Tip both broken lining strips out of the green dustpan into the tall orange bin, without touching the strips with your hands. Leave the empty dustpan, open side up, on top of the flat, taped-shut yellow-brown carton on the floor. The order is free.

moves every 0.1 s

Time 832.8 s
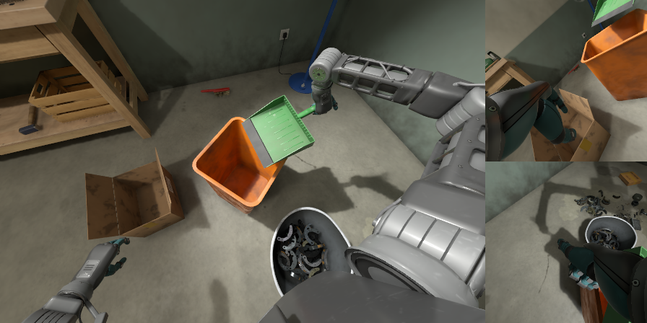C563 R585630384499581559546553429000t568594579i522538559m505536559r488538563e628563310 L410651242491598517500517401022t515479624i515427625m506456574r490459566e409573127 E462563

R504518474493505512500
R486516469494502511500
R472514465495500509500
R465513463496498509500
R462513462496497509500e504505495
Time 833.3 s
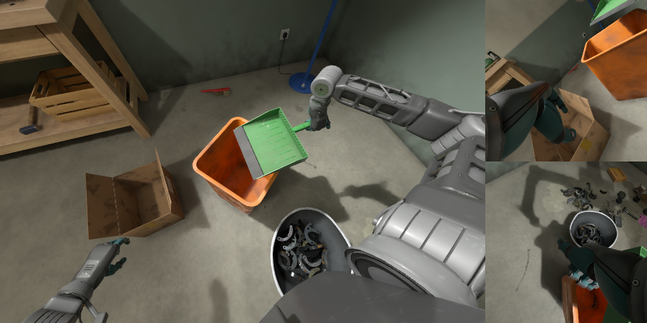C563 R575639367487584553537554424000t568594579i522538559m505536559r488538563e634575303 L410651242491598517500517401022t515479624i515427625m506456574r490459566e409573127 E462563

R461514461496497510500
R461513461495497509500
R461513461495497510500
R461513461495497510500
R460514461496497510500
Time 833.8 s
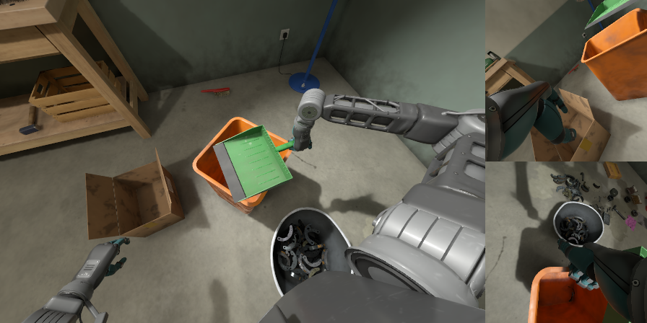C563 R555646347473584547533554422000t568594579i522538559m505536559r488538563e634574304 L410651242491598517500517401022t515479624i515427625m506456574r490459566e409573127 E462563

R460514461496497509500
R460514461495497509500
R463513463495497509500e479474519
R467511467496497509500e479481516
R474509474496498508500e483488512
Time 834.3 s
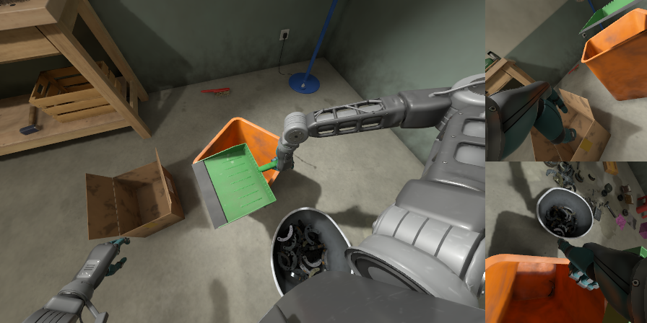C563 R536652329460582541530554421000t568594579i522538559m505536559r488538563e624560313 L410651242491598517500517401022t515479624i515427625m506456574r490459566e409573127 E462563

R482506482e487492509
R489503490498499504500e491498505
Re498500501
hold
hold
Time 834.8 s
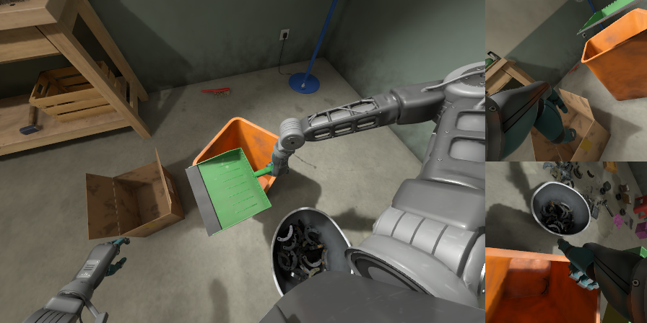C563 R532654325457581540529554421000t568594579i522538559m505536559r488538563e619557316 L410651242491598517500517401022t515479624i515427625m506456574r490459566e409573127 E462563

hold
hold
B498500499
B495501498
B492503495
B488505493
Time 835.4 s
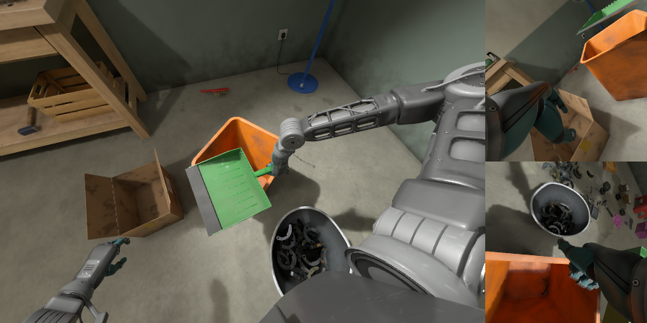C563 R532654325457581540529554421000t568594579i522538559m505536559r488538563e618557317 L410651242491598517500517401022t515479624i515427625m506456574r490459566e409573127 E462563

B484506491
B480507489
B477508487
R501500499 B473509485
B470510483
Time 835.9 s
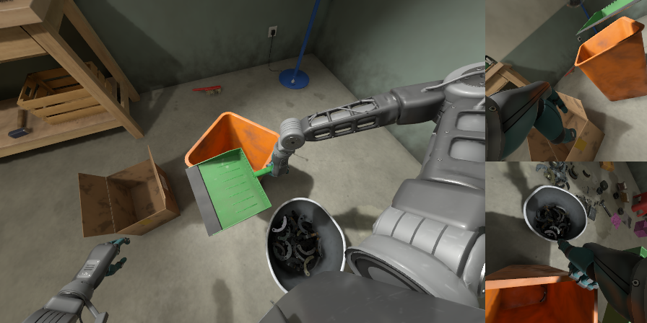C563 R532654325457581540529554421000t568594579i522538559m505536559r488538563e618557318 L410651242491598517499517401022t515479624i515427625m506456574r490459566e409573127 E462563

B466511481
B463511479
B459512477
B455513475
B451513474
